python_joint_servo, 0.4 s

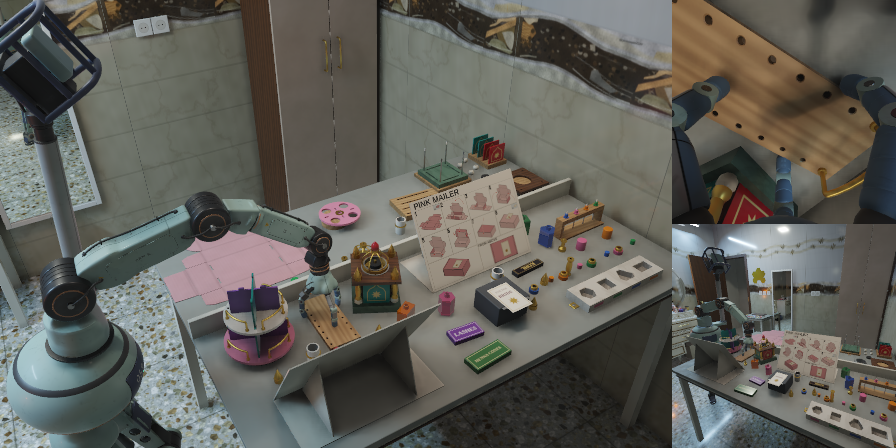R joints -20 64 59 -14 53 -83, 618 189 22, 5 -15 -99, -35 92 -16, 112, tips 0 -63 147, 56 31 146, -56 32 146. Torso joints 308. Base. Camera 557 -1178 1271, 6 83 -56, 99 -10 -4
arm.servo_j([-0.348, 1.122, 1.023, -0.238, 0.929, -1.440])
arm.gripper.move(0.112)
arm.move_thumb(0.000, -0.063, 0.147)
arm.move_index(0.056, 0.031, 0.146)
arm.move_middle(-0.056, 0.032, 0.146)
torso.move(0.308)
base.move(0.000, 0.000, 0.000)

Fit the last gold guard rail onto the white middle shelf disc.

arm.servo_j([-0.348, 1.122, 1.023, -0.239, 0.929, -1.440])
arm.gripper.move(0.116)
arm.move_thumb(0.000, -0.071, 0.147)
arm.move_index(0.056, 0.034, 0.148)
arm.move_middle(-0.056, 0.033, 0.148)
